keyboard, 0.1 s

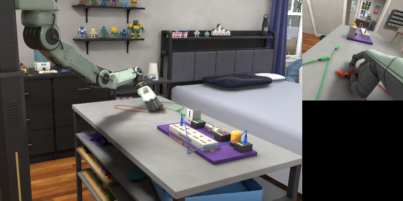R 47 539 1873, 37 92 9, 24 0 -97, 0, tips 20 42 127, 33 63 129, 8 52 81, -14 49 73. Base. Camera 536, 1 24 97, 100 -2 0

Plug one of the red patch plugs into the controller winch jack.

> r3 middle 0 1 -2 ring 0 1 -2
